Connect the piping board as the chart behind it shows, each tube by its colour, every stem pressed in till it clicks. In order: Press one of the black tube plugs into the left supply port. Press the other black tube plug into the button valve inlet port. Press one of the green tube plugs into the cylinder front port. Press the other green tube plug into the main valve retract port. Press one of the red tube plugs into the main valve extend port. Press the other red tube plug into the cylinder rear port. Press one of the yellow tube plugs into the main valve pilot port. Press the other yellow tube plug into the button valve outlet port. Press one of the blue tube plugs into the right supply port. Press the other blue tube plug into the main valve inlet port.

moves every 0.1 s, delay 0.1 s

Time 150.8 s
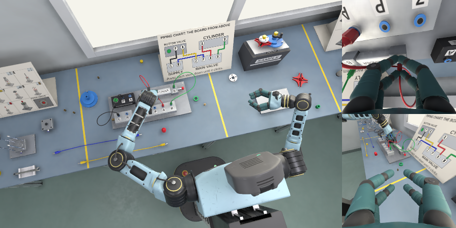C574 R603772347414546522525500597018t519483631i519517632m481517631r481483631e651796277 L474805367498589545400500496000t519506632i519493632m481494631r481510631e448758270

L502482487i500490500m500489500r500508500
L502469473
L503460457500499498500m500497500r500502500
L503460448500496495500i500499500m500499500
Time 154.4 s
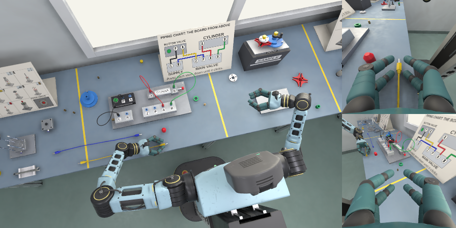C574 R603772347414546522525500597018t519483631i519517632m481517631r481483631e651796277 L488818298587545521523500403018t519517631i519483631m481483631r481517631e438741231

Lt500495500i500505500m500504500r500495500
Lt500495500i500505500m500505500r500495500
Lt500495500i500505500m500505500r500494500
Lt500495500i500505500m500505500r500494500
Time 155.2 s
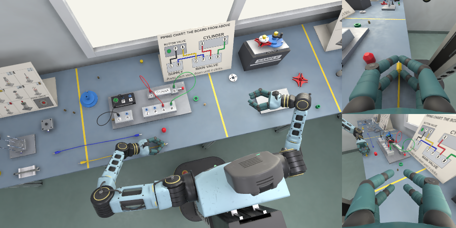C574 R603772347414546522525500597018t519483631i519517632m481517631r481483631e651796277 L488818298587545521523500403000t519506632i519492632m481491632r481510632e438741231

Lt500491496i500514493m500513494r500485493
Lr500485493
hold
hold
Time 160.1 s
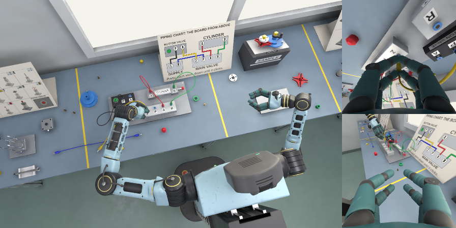C574 R603772347414546522525500597018t519483631i519517632m481517631r481483631e651797277 L464800342527590535421500561000t519505631i519494631m481492631r481509632e439751247

L501510499
L501510499
L501511499
L501512500
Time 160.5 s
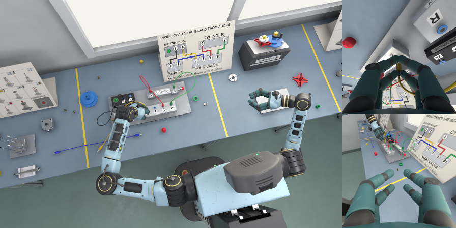C574 R603772347414546522525500597018t519483631i519517632m481517631r481483631e651797277 L465803342527590535421500561000t519505631i519494631m481492631r481509632e439752247

L501511500
L501512500
L500513500
hold
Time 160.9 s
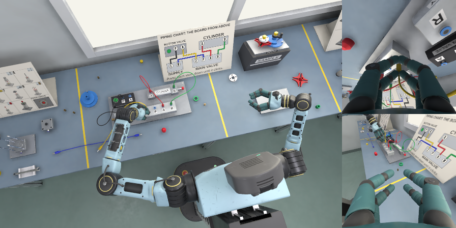C574 R603772347414546522525500597018t519483631i519517632m481517631r481483631e651797277 L465805342527589536421499561000t519505631i519494631m481492631r481508631e439753247

hold
hold
L501502499
L500498499500500500500t500497498i500507496m500507497r500492496
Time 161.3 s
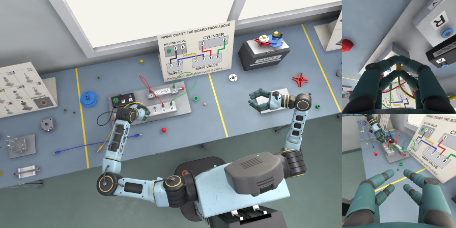C574 R603772347414546522525500597018t519483631i519517632m481517631r481483631e651797277 L465806342527589536421499561000t519505631i519494631m481492631r481508631e439753247

L500497499t500506500i500497499m500498500r500502499
L500496498500499500500t500511500i500490500m500492500r500508500
L495486490499497499500t500511500i500490500m500492500r500509500
L491475482498494497500t500507500m500493500
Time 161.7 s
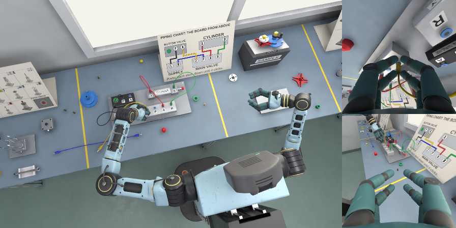C574 R603772348414546522525500597018t519483631i519517632m481517631r481483631e651797277 L464805342527589536420499561008t519512631i519489631m481487631r481512631e439752246

L491470478497484491500m500497500
L494470478494474485500
L500473480492467480500
L505474483491465478500
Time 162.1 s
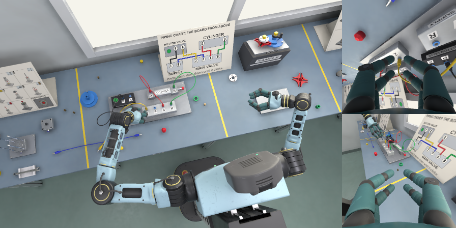C574 R603772347414546522525500597018t519483631i519517632m481517631r481483631e651797277 L461794334530587539408515536018t519517631i519483631m481483631r481517631e437741237

L510476486491466478500
L514477488490467477500
L516478489489468477500
L517479491489468477500
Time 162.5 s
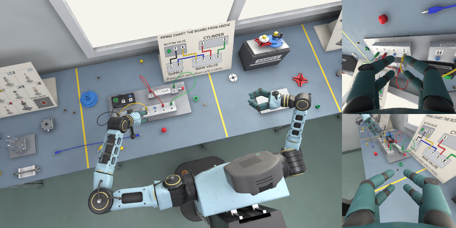C574 R603772347414546522525500597018t519483631i519517632m481517631r481483631e651797277 L466786329536583542410542494018t519517631i519483631m481483631r481517631e438733230

L517480492489469477500
L518480493488469477500
L517480494487470476500
L517479494486470476500
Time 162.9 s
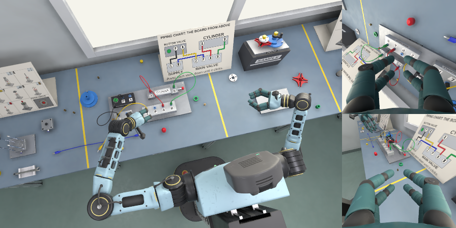C574 R603772347414546522525500597018t519483631i519517632m481517631r481483631e651797277 L471779327541579545430559459018t519517631i519483631m481483631r481517631e438729227

L516479495486470475500
L516479495485470475500
L515478496484471474500
L514478496483471473500
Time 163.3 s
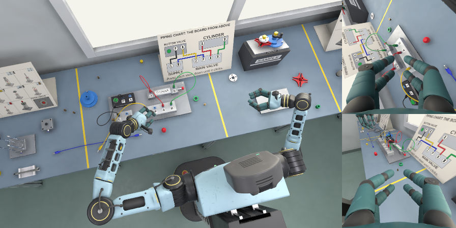C574 R603772347414546522525500597018t519483631i519517632m481517631r481483631e651797277 L477771326548574548477563426018t519517631i519483631m481483631r481517631e440723224

L514478496482471473500e502495494
L513478495482472473500
L513478495481473474500
L513478495481474474500
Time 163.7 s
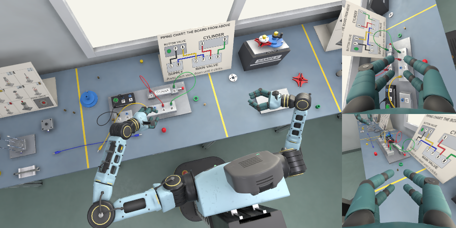C574 R603772347414546522525500597018t519483631i519517632m481517631r481483631e651796277 L481764324553569549519547414018t519517631i519483631m481483631r481517631e441722222

L513478495481476475500
L512479495482478476500
L511481495484481479500
L509484495487485483500
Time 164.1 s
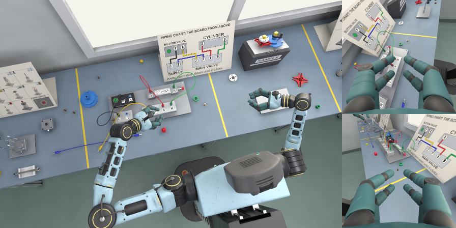C574 R603772347414546522525500597018t519483631i519517632m481517631r481483631e651796276 L486756323558564550554515417018t519517631i519483631m481483631r481517631e442718220

L507489496492491489500
hold
hold
hold
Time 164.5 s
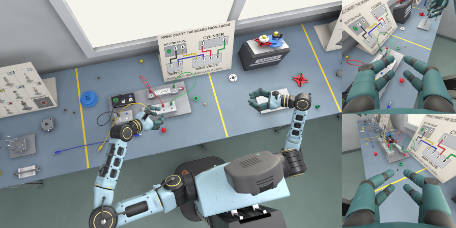C574 R603772347414546522525500597018t519483631i519517632m481517631r481483631e651796276 L488753322561562550564500423018t519517631i519483631m481483631r481517631e443716219

L500500499500500500500
B500504500
B500511500
B500519500
B500526500
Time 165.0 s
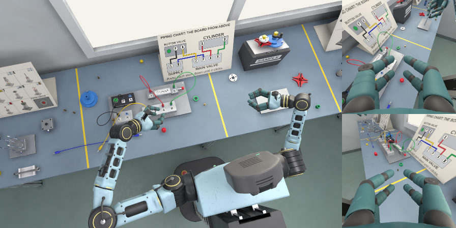C574 R601773347414545522525500597018t519483631i519517632m481517631r481483631e647796275 L486753321561562550564500423018t519517631i519483631m481483631r481517631e439716218

B500533500
B500540500
B500546500
B500552500
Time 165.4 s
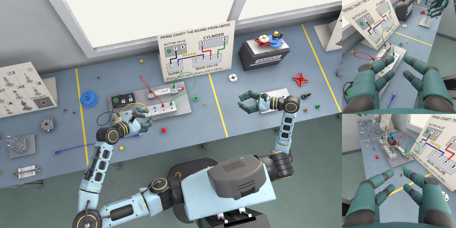C574 R588772344414546522525500597018t519483631i519517632m481517631r481483631e635796273 L473753319561562550564500423018t519517631i519483631m481483631r481517631e428716215

B500556499
B500560499
B500563500
B499566500
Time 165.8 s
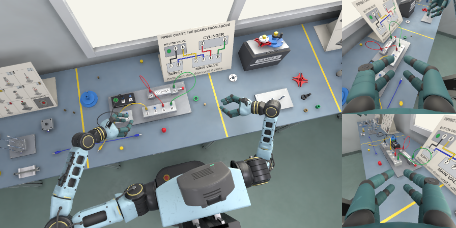C574 R564772339414546522525500597018t519483631i519517632m481517631r481483631e612796268 L449753313561562550564500423018t519517631i519483631m481483631r481517631e404716210

B499567500
B500567500
B500566500
B500565499
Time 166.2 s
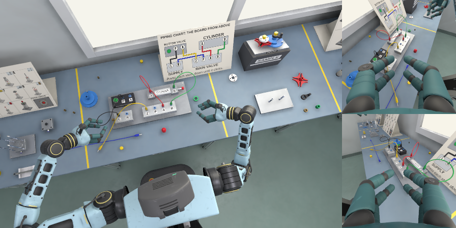C574 R532772331414546522525500597018t519483631i519517632m481517631r481483631e576796259 L417753306561561550564500423018t519517631i519483631m481483631r481517631e369716202

B500563499
B500560500
B500555500
B500550500
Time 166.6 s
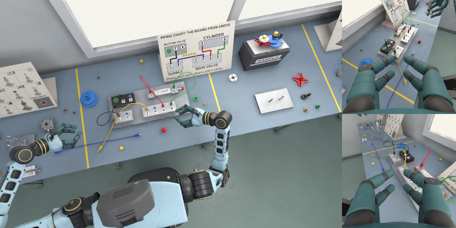C574 R508772326414546522525500597018t519483631i519517632m481517631r481483631e557796255 L393753301561561550563500423018t519517631i519483631m481483631r481517631e349716198

B500545500
B500539500
B500532500
B500525500
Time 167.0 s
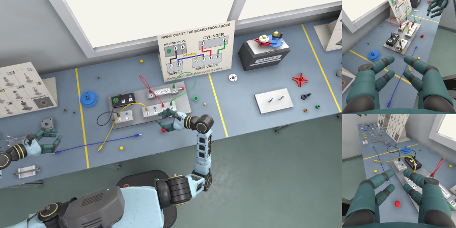C574 R489772322414546522525500597018t519483631i519517632m481517631r481483631e537796251 L374753296561561550563500423018t519517631i519483631m481483631r481517631e329716193

B500517500
B500509500
hold
hold
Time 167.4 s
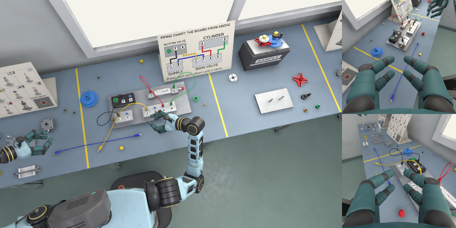C574 R481772320414546522525500597018t519483631i519517632m481517631r481483631e529796249 L366753295561561550563500423018t519517631i519483631m481483631r481517631e321716192

hold
hold
hold
R483507494500495500500t500502499i500496499m500497499r500503499
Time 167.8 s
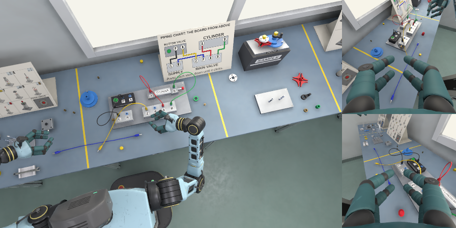C574 R482772320414546522525500597018t519483631i519517632m481517631r481483631e529796249 L366753295561562550564500423018t519517631i519483631m481483631r481517631e321716192

R466514489500490500500t500506498i500491497m500492497r500508497
R450521485500485500500t500502499i500496498m500497499r500503499
R443523483500481500500t500504499i500494497m500494498r500506498
R439524481500478501500t500498502i500504502m500502502r500498502
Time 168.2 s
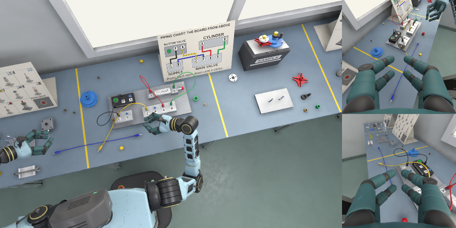C574 R469778316412546511513500599008t519486630i519511629m481513630r481487629e526798250 L366753295561562550564500423018t519517631i519483631m481483631r481517631e321716192

R438525480500476501500i500504502e478505518
R437525480500474501500t500498501e474504522
R436526481501474500500e470502526
R436526481501473500500m500501500r500499500e467500528
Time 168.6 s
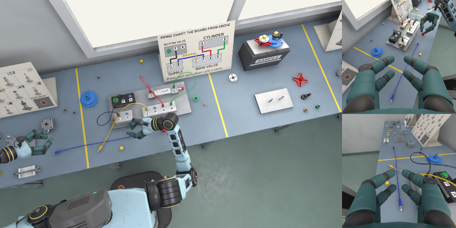C574 R449786311412545488487500599013t519485631i519514631m481514631r481486631e520799254 L366753295561562550564500423018t519517631i519483631m481483631r481517631e321716192

R437526481501474500500i500501500
R438525480500475500500
R439525481500477500500
R444529481501480500500
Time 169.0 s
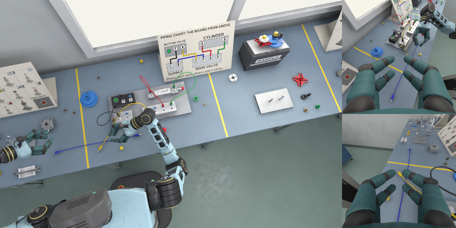C574 R424796303422545458453500588014t519485631i519515631m481515631r481485631e504798267 L366753295561562550564500423018t519517631i519483631m481483631r481517631e321716192

R451533483501483500500
R465536486501489500500
R478534489
R490524493
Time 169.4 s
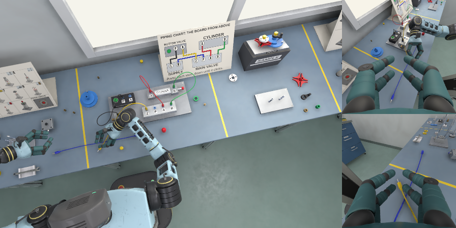C574 R407808297431545443436500577014t519485631i519515631m481515631r481485631e494796271 L366753295561562550564500423018t519517631i519483631m481483631r481517631e321716191

hold
hold
hold
hold
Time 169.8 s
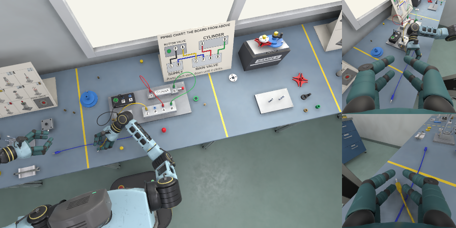C574 R406813296431546443436500577014t519485631i519515631m481515631r481485631e493796270 L366753295561562550564500423018t519517631i519483631m481483631r481517631e321716191

R501503501500497501500
R501507502500494501500
R500513502
R500516501
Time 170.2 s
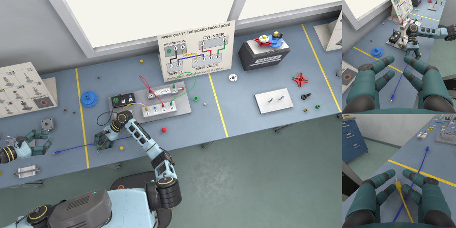C574 R405815297434545440433500574014t519485631i519515631m481515631r481485631e492795272 L366753295561561550564500423018t519517631i519483631m481483631r481517631e321716192

R501513500
hold
hold
Rt500505500i500495500m500495500r500505500
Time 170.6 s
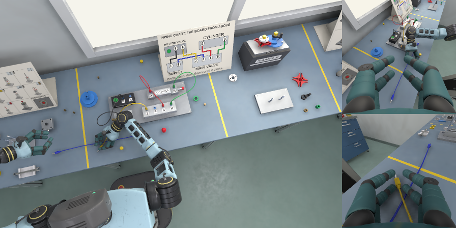C574 R405818297434545440432499574014t519485631i519515631m481515631r481485631e491795272 L366753295561561550564500423018t519517631i519483631m481483631r481517631e321716191

hold
Rt500505500i500495500m500494500
Rt500505500i500495500m500494500r500505500
Rt500505500i500495500m500493499r500505500
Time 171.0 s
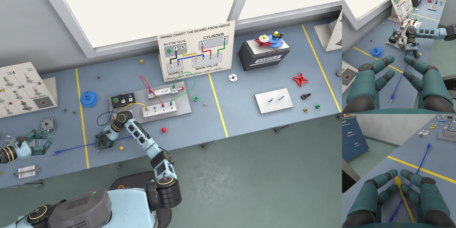C574 R405818297434545440432499574002t519491631i519510631m481512632r481489631e491795272 L366753295561561550563500423018t519517631i519483631m481483631r481517631e321716192

Rt500505500i500495500m500492499r500505500
Rt500505500i500495500m500497499r500501500
Rt500506500i500494500
Ri500493499
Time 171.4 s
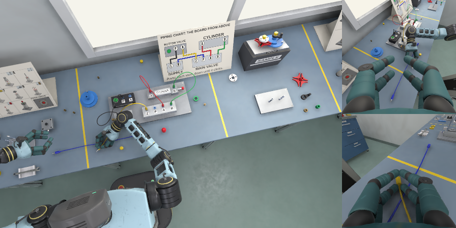C574 R405818297434545440432499574000t519495632i519508632m481511633r481491632e491795272 L366753295561561550563500423018t519517631i519483631m481483631r481517631e321716192

Rt500505498i500493497m500492497r500506498
Rt500508496i500487494m500486495r500512496
Rt500511494i500484492m500482493r500516494
Ri500484492
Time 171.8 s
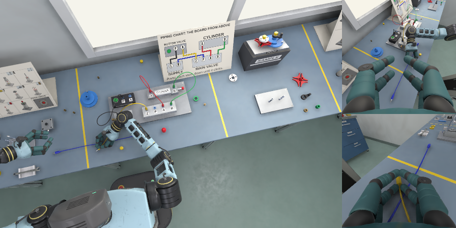C574 R405818297434545440432499574000t519496632i519507633m481510632r481492632e491795272 L366753295561561550563500423018t519517631i519483631m481483631r481517631e321716192

R501499499r500515493
R501494499
R501485499
R502469499
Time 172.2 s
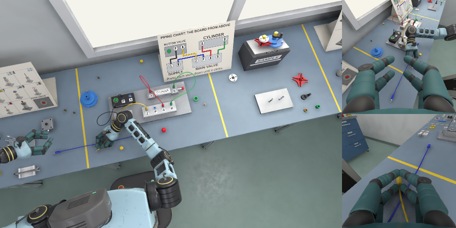C574 R405816297434545440432499574000t519496632i519507633m481509632r481493632e491795272 L366753295561561550563500423018t519517631i519483631m481483631r481517631e321716192

R502463499
R501473499
hold
hold
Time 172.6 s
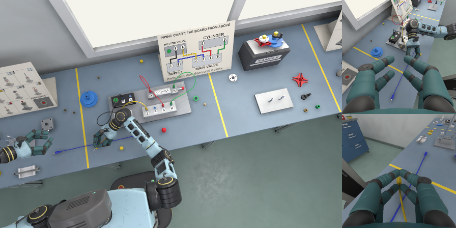C574 R405807297434546440433499574000t519496632i519507633m481509632r481493632e492794273 L366753295561561550563500423018t519517631i519483631m481483631r481517631e321716191

R501499500
hold
hold
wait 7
R507483507505499500500
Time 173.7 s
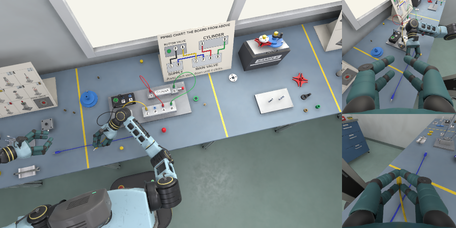C574 R405807297434545440432500574000t519496632i519507633m481509632r481493632e491794273 L366753295561561550563500423018t519517631i519483631m481483631r481517631e321716191

R513466516512498500500
R519454526523496500500
R523453531531494499500e517476534
R526464535536492499500e522474534
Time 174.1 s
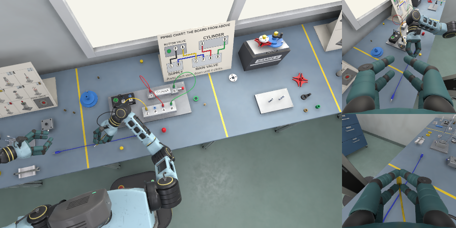C574 R409798302435553445431490572000t519496632i519507633m481509632r481493632e493792278 L366753295561561550563500423018t519517631i519483631m481483631r481517631e321716192

R529477538538490500500e524476528
R529489538538489500500e524481520
R528494537538487500500
R527497536538485499500
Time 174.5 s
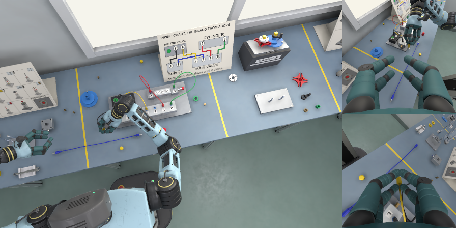C574 R419788316441574468424462552000t519496632i519507633m481509632r481493632e502783288 L366753295561561550563500423018t519517631i519483631m481483631r481517631e321716191

R527498536538484497500
R526499535537483495500
R526499534536482493500
R526499535535480490500
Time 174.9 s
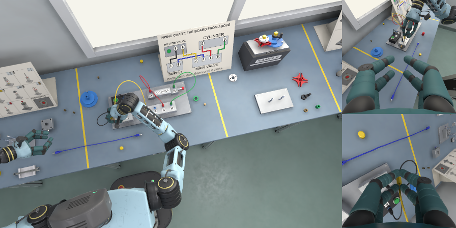C574 R428788330447585495416448515000t519496632i519507633m481509632r481493632e510778291 L366753295561561550563500423018t519517631i519483631m481483631r481517631e321716191

R527499536534479486500
R527498538531479483500
R527498540528479481500
R526500541524480479500
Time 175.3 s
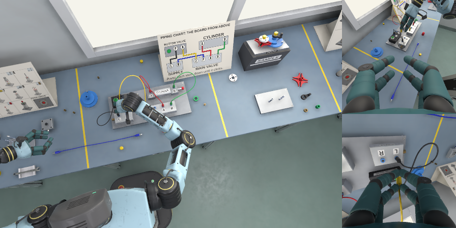C574 R438788343459589520410465473000t519496632i519507633m481509632r481493632e517772294 L366753295561561550564500423018t519517631i519483631m481483631r481517631e321716191

R524505541520482479500
R517515535513487484500
R509522526507493491500
R503519514
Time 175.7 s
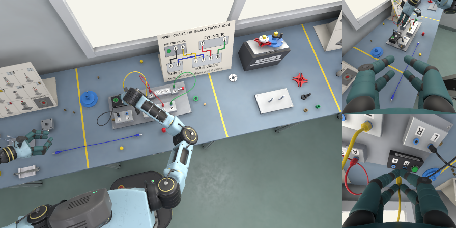C574 R446790358475590535415497448000t519496632i519507633m481509632r481493632e519766297 L366753295561562550564500423018t519517631i519483631m481483631r481517631e322716191

hold
R500503500
hold
hold
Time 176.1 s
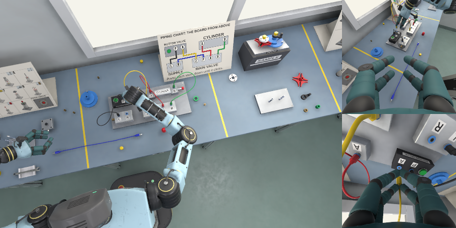C574 R447795362477590536416500446000t519496632i519507633m481509632r481493632e518767297 L366753295561562550564500423018t519517631i519483631m481483631r481517631e322716191

hold
hold
hold
hold
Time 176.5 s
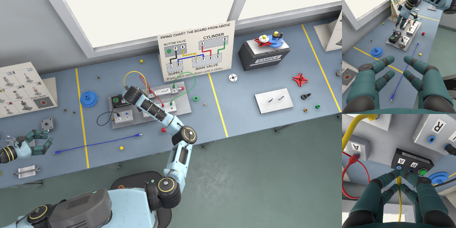C574 R447795362477590536416500446000t519496632i519507633m481509632r481493632e518767297 L366753295561562550563500423018t519517631i519483631m481483631r481517631e322716191

hold
R500500499
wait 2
R501499499
hold
R501504499
R501513500501500501500
R500518500
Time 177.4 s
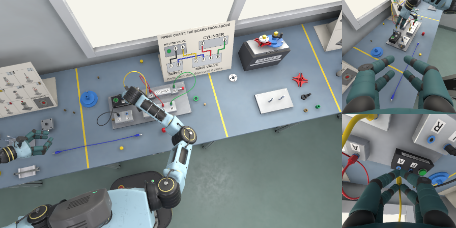C574 R446796362477590537416500446000t519496632i519507633m481509632r481493632e518768297 L366753295561561550563500423018t519517631i519483631m481483631r481517631e322716191

R501516500
R501511500500500501500
R501509499
R501507499
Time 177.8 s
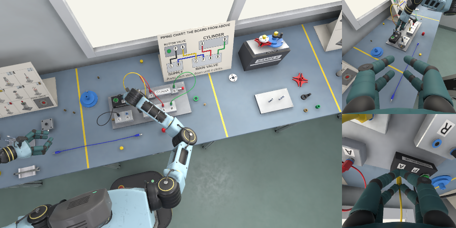C574 R446801362476590537416500446000t519496632i519507633m481509632r481493632e518769296 L366753295561562550563500423018t519517631i519483631m481483631r481517631e322716191

hold
hold
hold
hold
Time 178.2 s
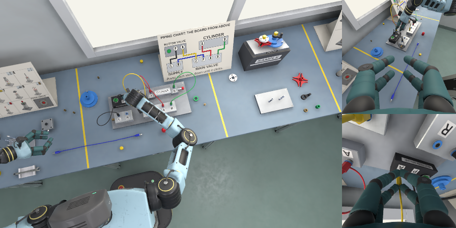C574 R446802362475589537416499446000t519496632i519507633m481509632r481493632e518770295 L366753295561561550563500423018t519517631i519483631m481483631r481517631e321716191

R501506500
R501510500
R500512500
R500512500
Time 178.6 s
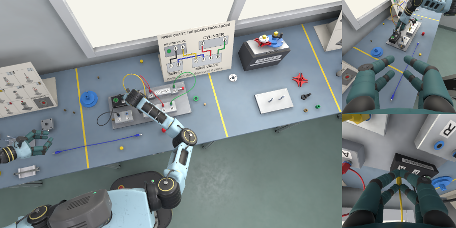C574 R446803362475589538416499446000t519496632i519507633m481509632r481493632e518770295 L366753294561561550563500423018t519517631i519483631m481483631r481517631e321716192

R500515501
R500516501r500514494
R500516501
hold
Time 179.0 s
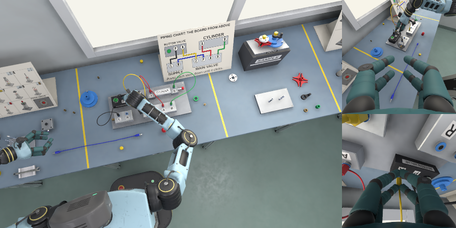C574 R446805362475589538416500446000t519496632i519507633m481508632r481493631e518771294 L366753294561561550563500423018t519517631i519483631m481483631r481517631e321716192

hold
hold
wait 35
R500503500499500499500t500508496i500486493m500486494r500513495 L510507504500501500500
R500498499500500500500t500501498i500495496m500494497r500505498 L521513506500502499500
